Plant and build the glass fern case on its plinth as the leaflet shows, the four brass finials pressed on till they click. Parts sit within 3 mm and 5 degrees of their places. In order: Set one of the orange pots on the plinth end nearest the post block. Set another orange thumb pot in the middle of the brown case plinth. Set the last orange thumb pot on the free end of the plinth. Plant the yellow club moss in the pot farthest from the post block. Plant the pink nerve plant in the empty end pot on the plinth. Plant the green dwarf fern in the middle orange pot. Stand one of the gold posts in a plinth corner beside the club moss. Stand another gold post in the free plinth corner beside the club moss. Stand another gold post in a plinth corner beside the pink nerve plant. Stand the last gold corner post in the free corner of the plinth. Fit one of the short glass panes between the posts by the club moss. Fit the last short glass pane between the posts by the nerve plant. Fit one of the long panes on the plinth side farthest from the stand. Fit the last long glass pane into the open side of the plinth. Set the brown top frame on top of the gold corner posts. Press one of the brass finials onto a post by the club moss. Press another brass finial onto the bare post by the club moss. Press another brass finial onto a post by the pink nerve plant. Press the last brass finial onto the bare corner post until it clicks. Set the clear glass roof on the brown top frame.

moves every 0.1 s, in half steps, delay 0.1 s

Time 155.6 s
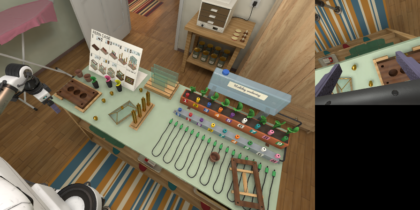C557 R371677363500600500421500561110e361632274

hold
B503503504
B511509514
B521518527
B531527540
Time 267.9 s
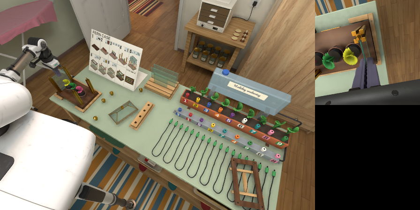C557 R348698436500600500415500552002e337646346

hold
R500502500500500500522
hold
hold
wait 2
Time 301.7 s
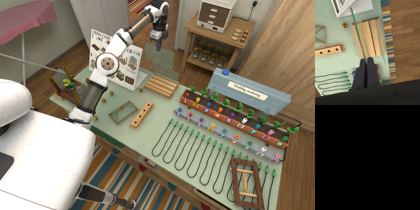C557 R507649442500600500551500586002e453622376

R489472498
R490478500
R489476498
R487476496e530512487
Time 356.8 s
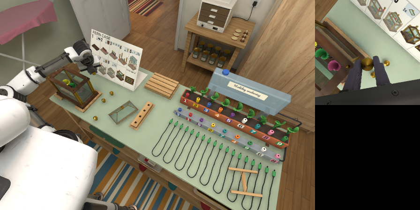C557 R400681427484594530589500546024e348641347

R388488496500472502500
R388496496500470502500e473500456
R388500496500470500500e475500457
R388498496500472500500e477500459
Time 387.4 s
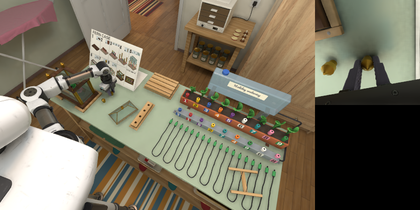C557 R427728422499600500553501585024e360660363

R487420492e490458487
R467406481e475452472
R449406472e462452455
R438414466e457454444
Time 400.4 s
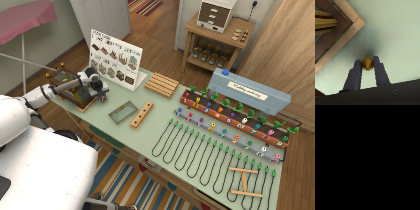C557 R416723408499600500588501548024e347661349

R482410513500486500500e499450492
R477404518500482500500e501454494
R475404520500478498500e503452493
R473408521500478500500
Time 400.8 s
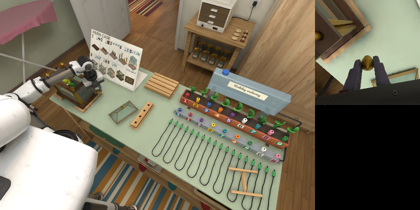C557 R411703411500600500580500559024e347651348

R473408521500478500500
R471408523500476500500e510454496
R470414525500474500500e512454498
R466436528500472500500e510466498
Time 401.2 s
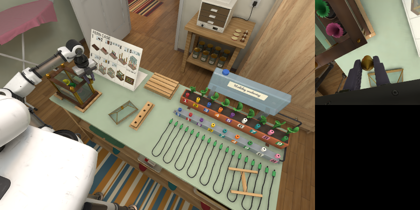C557 R405684416500600500569500573024e348641347

R462466528500470500500e506480497
R468494525500474500500
R475508520500480500500
R485510510
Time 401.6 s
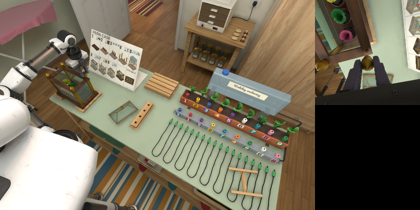C557 R398680421500600500554500584024e349639347

R494504503500496502500
hold
R502500500500500500500
hold
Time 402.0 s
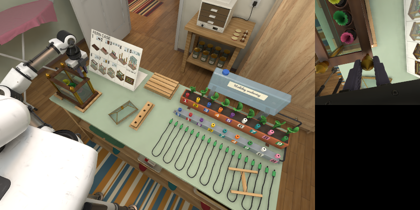C557 R398681421500600500552500585024e349639347

R500504500
R502508498
R502514498
R500520500
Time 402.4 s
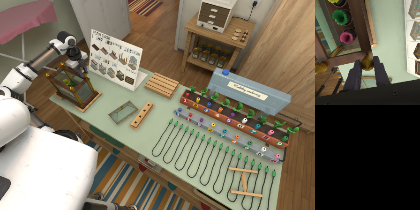C557 R398682421500600500552500585024e349640347

R498524500
R500522500
R500514500
hold
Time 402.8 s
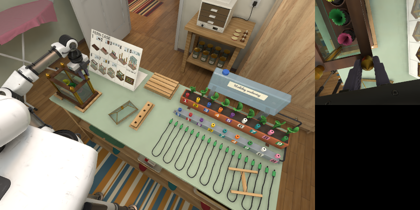C557 R398686421500600500552500585024e348643347

hold
R500508500
R500514500e500500500
R500520500e498502498
R500526500
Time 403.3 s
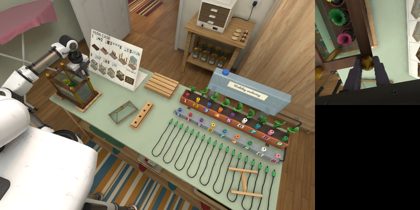C557 R398687421500600500552500585024e348642347

R500526500
hold
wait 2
R500518502
R500510502
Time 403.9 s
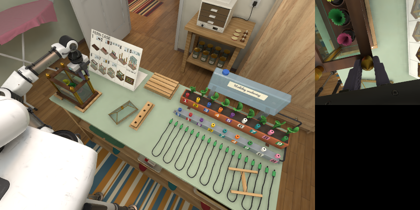C557 R398687421500600501552499585024e348642347

R500504500
R500498500
hold
R500496500
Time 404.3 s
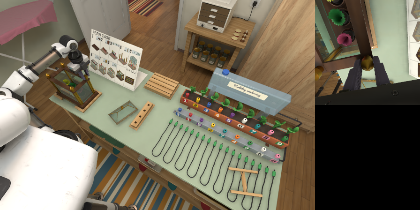C557 R398687421500600500552500585024e348642347

hold
hold
R500498500500500500510
R500498500500500500509
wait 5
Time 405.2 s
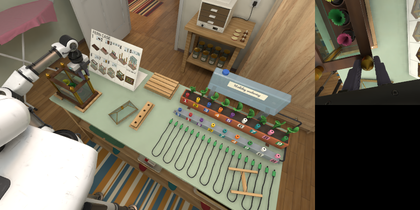C557 R398686421500600500552500585033e348642347

hold
R502484498
R505456495500496500500e508474499
R516438489500488500500e512462496
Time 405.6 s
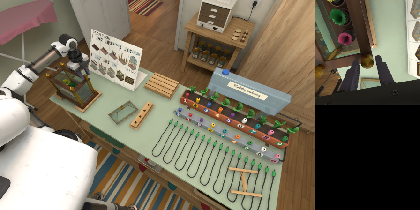C557 R399680421500600500551500586033e349640347

R531436479500480500500e514458496
R542462471500472500500e512468496
R547498466500466500500e506482497
R551528465498464500500e502494498
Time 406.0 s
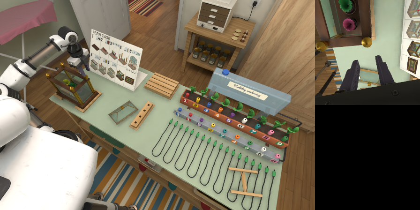C557 R408675414500600500531500595033e351633346

R553538465500464500500e502498502
R553540465500464500500e502498502
R551540463500464500500e505496503
R551542463500466498500e505498505
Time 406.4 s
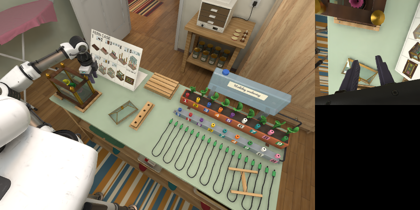C557 R417683408499600500508500600033e352632346

R553542465500466498500e505520517
R553540465498464500500e506530525
R551540465498464500500
R551540465500464500500
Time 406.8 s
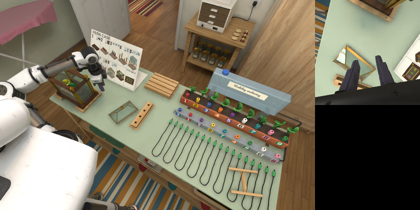C557 R430693399499600500479500598033e353636351

R551540465500464500500
R551540463500464500500e519494519
R553540465500464498500e524492521
R553540465500464498500
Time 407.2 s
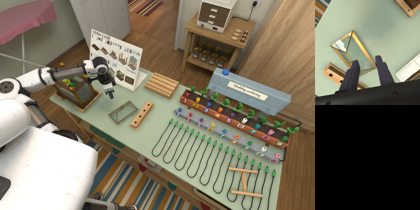C557 R440700393500600500457500590033e358635355

R551538465500464500500e524522533
R546534468500468500500e522534535
R536528474500474498500
R524518484500484500500
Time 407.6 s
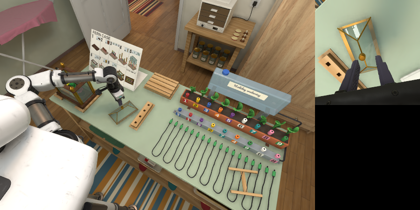C557 R449707386500600500437500578033e363639361

R511508492
hold
R500500500500500498500
hold
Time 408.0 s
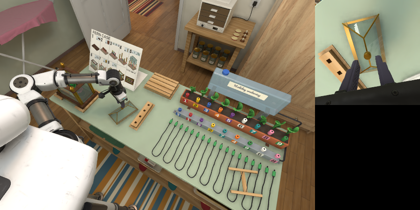C557 R451708385500600500435500576033e364639362

hold
R500514500
R500526500
R502534500
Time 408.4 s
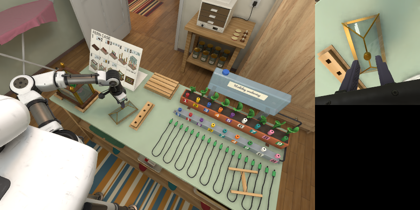C557 R451711385500600500435500576033e363641363

R500536500
R500534500
R500528500
R500516500
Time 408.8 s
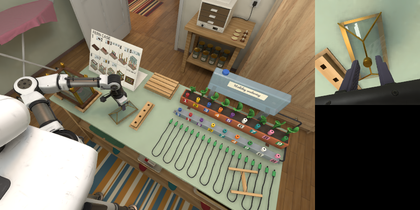C557 R451718385500600500435500576033e364645364

hold
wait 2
R500500500500500500467
hold
hold
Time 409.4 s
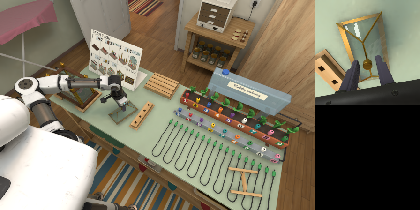C557 R451719385500600500435500576033e364645364

hold
hold
hold
R500484500e501482496
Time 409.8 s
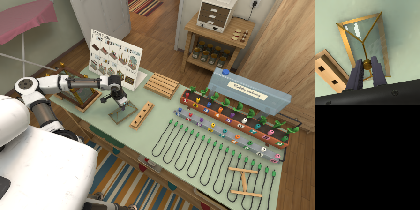C557 R451719385500600500435500576017e364645364

R498454502
R487426508500506500500
R470412513500514500500
R453412522500520500500
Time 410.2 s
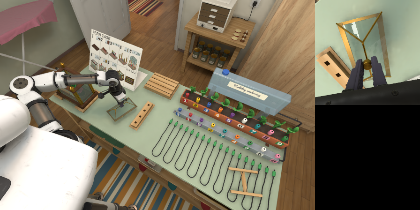C557 R447703387500600500440500580017e361639360

R440418528500526500500e465480457
R434424531500530500500e465484457
R432426531500530500500e470488462
R432426531500530502500e472492466
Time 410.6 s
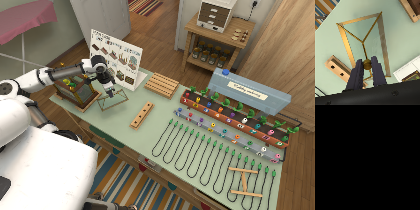C557 R434689393501600500456501590017e354636351

R432426531500530502500e479492471
R432426531500530500500e484492474
R432426533500530500500e486492478
R430430534500530500500e489494482
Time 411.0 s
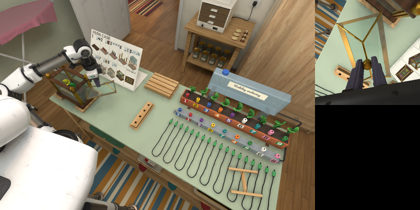C557 R420673400500600499477501597017e350635346

R428434534500532500500e492494485
R425448534502534500500e492494485
R423468537502534500500e490486477
R421486537500536502500e491490479
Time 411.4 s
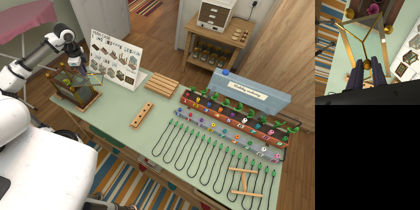C557 R404662407501600499501501600017e348633342

R419496537500536502500e490506489
R419502537500536500500e492502489
R419504537500536500500e496492486
R419502537502536500500e497498494
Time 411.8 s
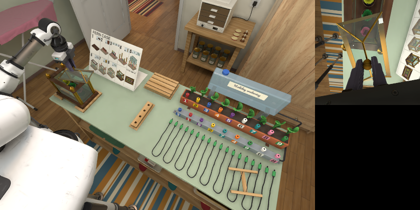C557 R387662415500600499528501596017e347633340

R421504537502536500500e496510503
R428512534500532502500e497518505
R444520527500526502500e499516508
R464518518500518500500
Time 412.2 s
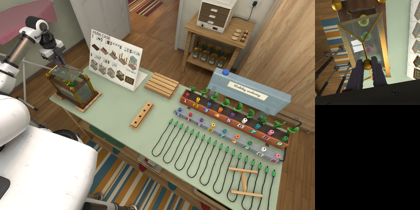C557 R371665422500600499549501587017e346636341

R485508508
hold
hold
hold
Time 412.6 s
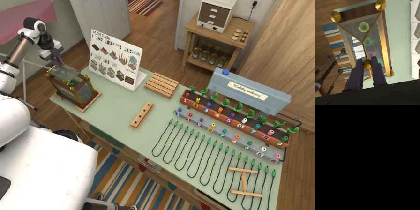C557 R369666423500600499552501585017e346637341

R500498500
R500500500
R500504500
R500516500e497498494
R500528500e496492488
R500536500e494498487
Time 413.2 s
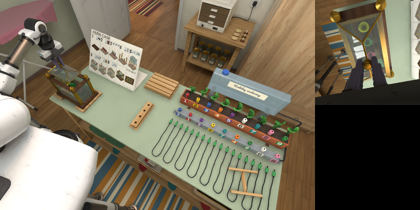C557 R369669423500600499552501585017e346636340

R500540500e493508493
R500538500e491516493
R500532500e491518493
R500522500e495510497
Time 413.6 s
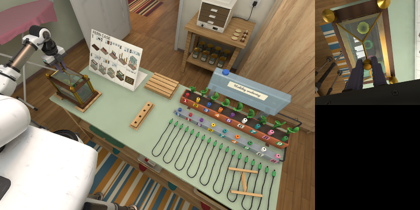C557 R369677423500600499552500585017e344639339

Re498506498
hold
hold
hold
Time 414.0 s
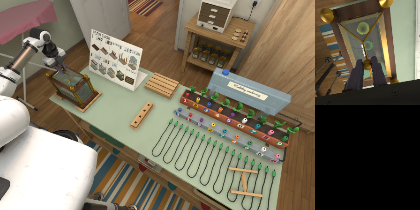C557 R369678423501600500552500585017e343639338

R500498500
R500486502
R500474502
R502466498
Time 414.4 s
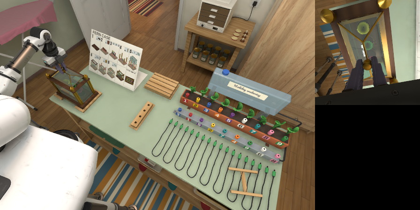C557 R369674423500600499552501585017e344638339

R500466498
R500470500
R500470500e508480499
R500470500
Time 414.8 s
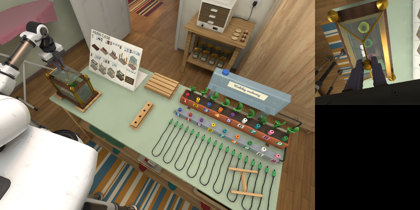C557 R369669423500600499552501585017e346635340

R500480500
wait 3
R500498498
hold
hold
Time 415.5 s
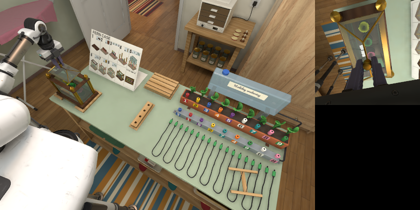C557 R369667423500600499552501585017e346634340

R500498498
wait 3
R500502500496500503500
R502508500492500503500
R502522500
